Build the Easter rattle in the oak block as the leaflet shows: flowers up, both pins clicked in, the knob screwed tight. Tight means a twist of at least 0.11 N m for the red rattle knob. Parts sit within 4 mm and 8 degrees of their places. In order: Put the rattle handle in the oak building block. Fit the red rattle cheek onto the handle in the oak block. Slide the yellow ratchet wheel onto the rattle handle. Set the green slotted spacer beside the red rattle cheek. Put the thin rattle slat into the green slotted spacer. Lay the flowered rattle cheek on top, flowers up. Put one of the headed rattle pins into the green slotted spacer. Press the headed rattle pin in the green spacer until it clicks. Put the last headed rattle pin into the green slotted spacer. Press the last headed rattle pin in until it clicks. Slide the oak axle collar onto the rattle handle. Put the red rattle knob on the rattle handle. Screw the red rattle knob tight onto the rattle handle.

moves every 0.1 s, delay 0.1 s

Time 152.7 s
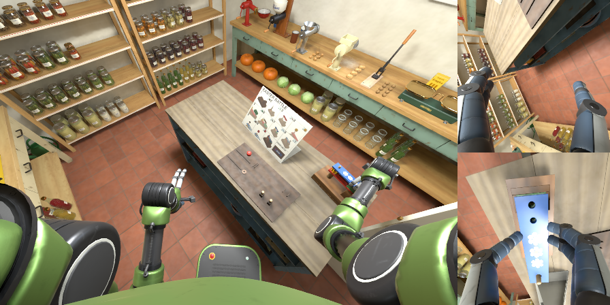C557 R663706340498600500415498448038t500474645i512529646m488529646e586649272 L452680324503572569496569428126t500575645i512426647m488426647e446650214

R500500497
hold
hold
hold
R499500500
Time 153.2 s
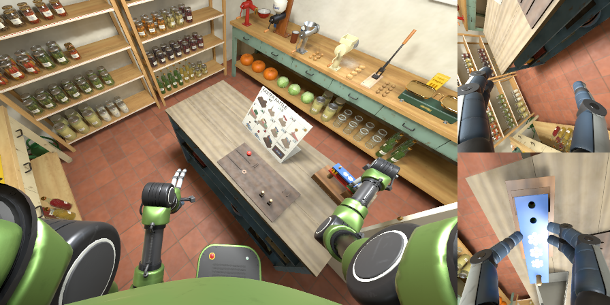C557 R663706340498600500415498448038t500474645i512529646m488529646e586650272 L452680324503572569496569428126t500575645i512426647m488426647e446650214

hold
R498501500
hold
R498501500
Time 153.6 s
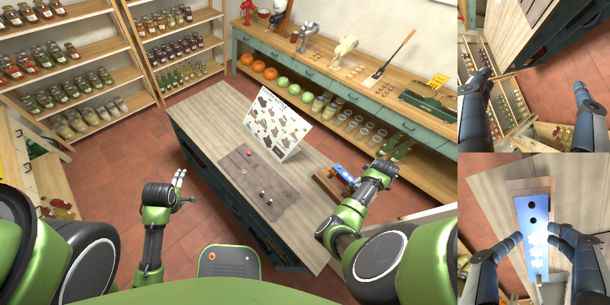C557 R663707340498600500415498448038t500474645i512529646m488529646e586649272 L452680324503572569496569428126t500575645i512426647m488426647e446650214

hold
R499500499
hold
hold
R499500499
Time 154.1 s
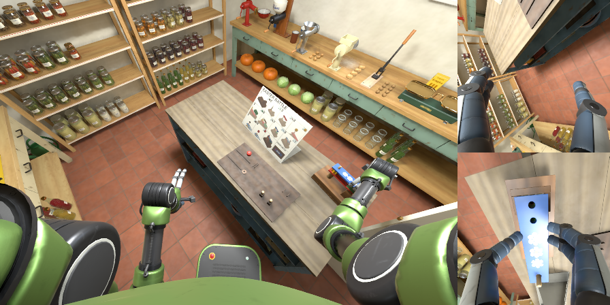C557 R663707340498600500415499448038t500474645i512529646m488529646e586649272 L452680324503572569496569428126t500575645i512426647m488426647e446650214

Rt500509498i500492498m500492498
Rt500499500i500499500m500499500
Rt500498500i500501500m500501500
Rt500498500i500503500m500503500
Rt500497500i500504500m500504500
Rt500494500i500505500m500505500
Ri500502500m500502500
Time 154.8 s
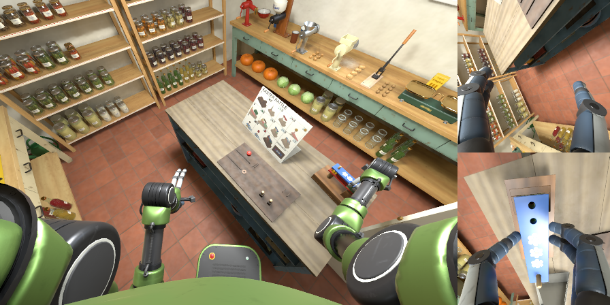C557 R663707340498600500415498448046t500470645i512533647m488533646e586649272 L452680324503572569496569428126t500575645i512426647m488426647e446650214

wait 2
R499498499
R499497499
R499495499
R495490499500499499500
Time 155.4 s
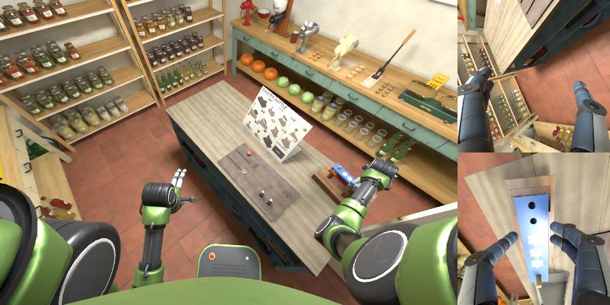C557 R663707340498600500415498448052t500465645i512534646m488534646e586649272 L452680324503572569496569428126t500575645i512426647m488426647e446650214

R489484499500498499500
R474482499500496499500
R455484499500493500500
R437491498500490500500
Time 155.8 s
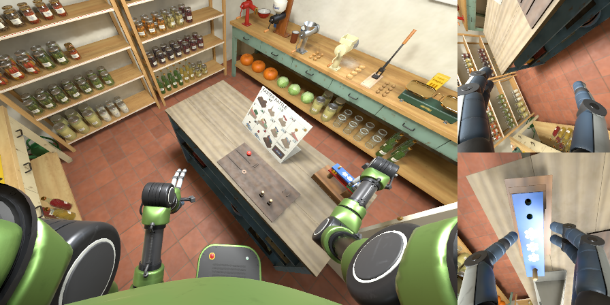C557 R660703340499600500416499446052t500465645i512534647m488534646e584651270 L452680324503572569496569428126t500575645i512426647m488426647e446650214

R425497498500488500500
R420504498500487500500
R419508498500487500500
R419512498500487501500
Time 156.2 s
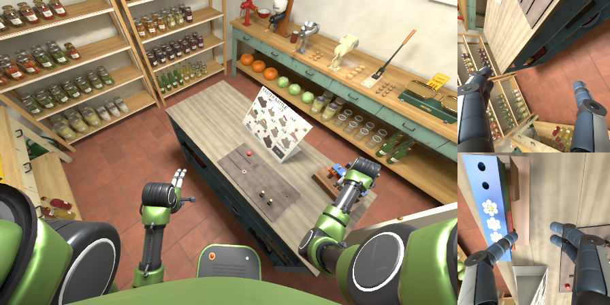C557 R638702340500600500423500436052t500465645i512534647m488534646e571655262 L452680324503572569496569428126t500575645i512426647m488426647e446650214

R419514498500487501500
R419515498500487501500
R419515497501487501500
R419515497501487501500
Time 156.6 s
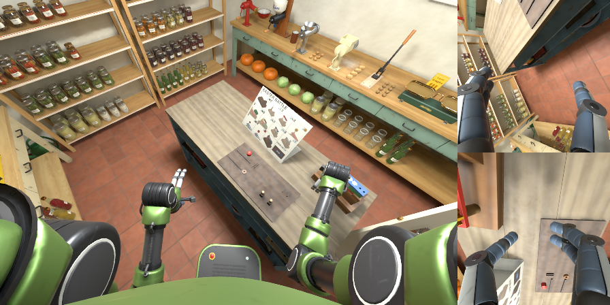C557 R612706340500600499433500426052t500465645i512534647m488534646e561657250 L452680324503572569496569428126t500575645i512426647m488426647e446650215

R419515497501487501500
R419515498500487500500
R419515498500487500500
R420515498500487501500
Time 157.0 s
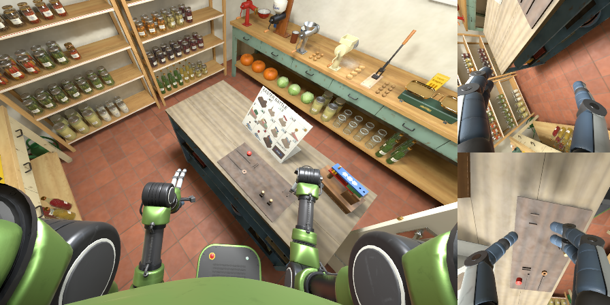C557 R586711339500600500445500417052t500465645i512534647m488534646e558657240 L452680324503572569496569428126t500575645i512426647m488426647e447650215

R421515499500487501500
R429517499500489501500
R443519499500491501500
R461518499500494501500
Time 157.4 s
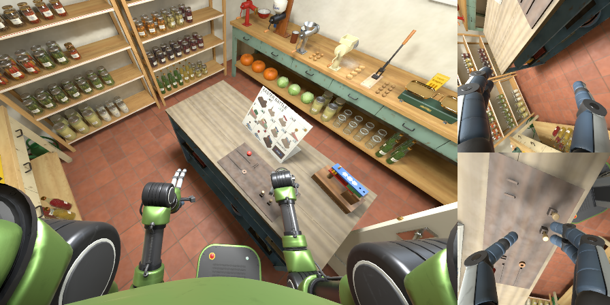C557 R560716339501600500458500409052t500465645i512534647m488534646e560657237 L452680324503572569496569428126t500575645i512426647m488426647e447650215

R478514499
R490508499
R497504499
hold
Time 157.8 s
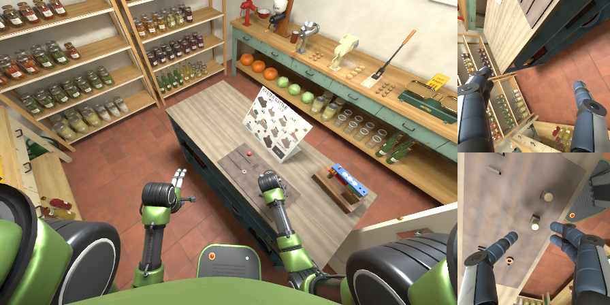C557 R550721339501600500462500407052t500465645i512534647m488534646e560657238 L452680324503572569496569428126t500575645i512426647m488426647e447650215

hold
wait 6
R501500500
hold
hold
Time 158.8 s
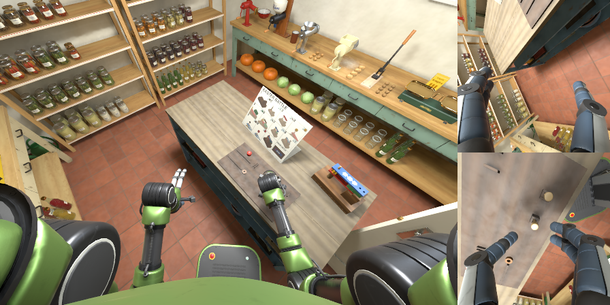C557 R550721339500600500462500407052t500465645i512534647m488534646e560657238 L452680324503572569496569428126t500575645i512426647m488426647e447650215

hold
R500500499t500504500i500496500m500496500
R500501499t500512500i500488500m500488500
R500503499i500488500
R500504499t500512500i500488500m500488500
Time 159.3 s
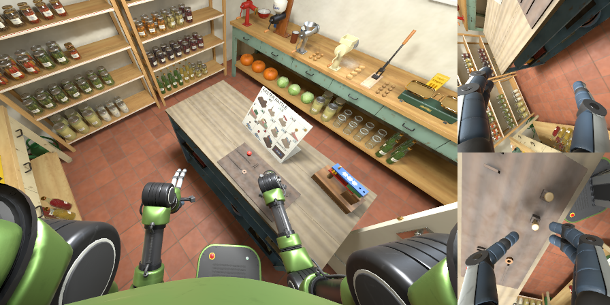C557 R550722339500600500462500407044t500469645i512530647m488530646e560657238 L452680324503572569496569428126t500575645i512426647m488426647e447650215

R500505500t500503500i500498500m500498500
R500505500t500511497i500492498m500492498
R501506500t500501500i500499500m500499500
R501507500t500509497i500492498m500493498
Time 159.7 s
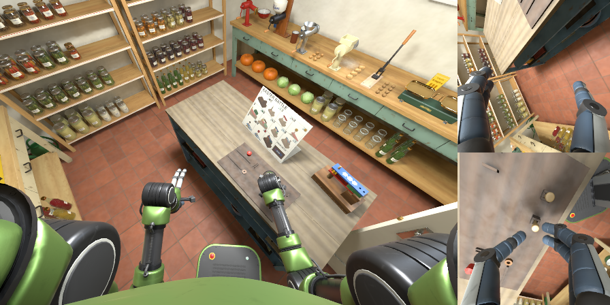C557 R550723339500600500462500407024t500480645i512521646m488521646e560657239 L452680324503572569496569428126t500575645i512426647m488426647e447650215

R501511499t500498502i500499501m500500501
R500515499t500503499i500497499m500497499
R500516499t500509497i500493498m500493498
R500513500t500497501i500501501m500501501
